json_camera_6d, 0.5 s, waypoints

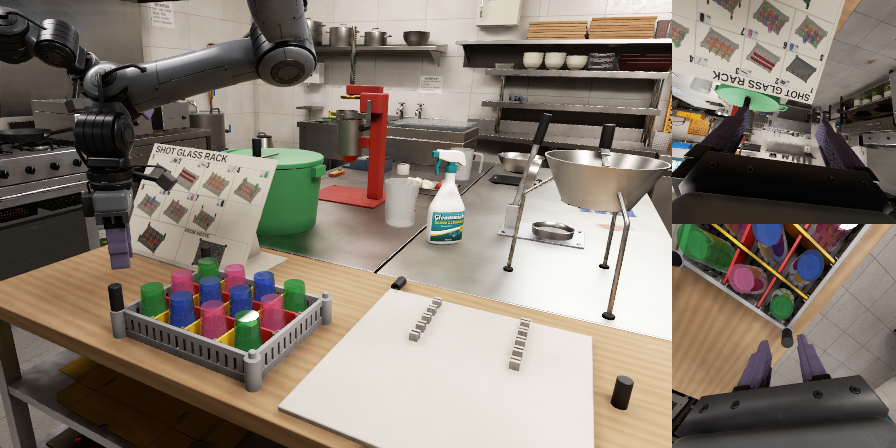R -369 56 793, -2 95 31, 32 30 -90, 38. L -478 -263 1066, 28 40 87, -92 -14 36, 94. Base. Camera 1307, 3 -95 -31
{"right": {"position": [-0.369, 0.056, 0.793], "rotation": [0.949, -0.081, 0.306, 0.316, 0.302, -0.899], "gripper": 0.038}, "left": {"position": [-0.478, -0.263, 1.066], "rotation": [-0.265, 0.905, -0.332, -0.923, -0.138, 0.359], "gripper": 0.094}, "base": [0.000, 0.000, 0.000]}

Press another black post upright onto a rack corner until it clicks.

{"right": {"position": [-0.193, 0.027, 0.861], "rotation": [0.833, -0.094, 0.545, 0.549, 0.254, -0.796], "gripper": 0.041}, "left": {"position": [-0.477, -0.263, 1.066], "rotation": [-0.264, 0.905, -0.332, -0.923, -0.138, 0.359], "gripper": 0.094}, "base": [0.000, 0.000, 0.000]}
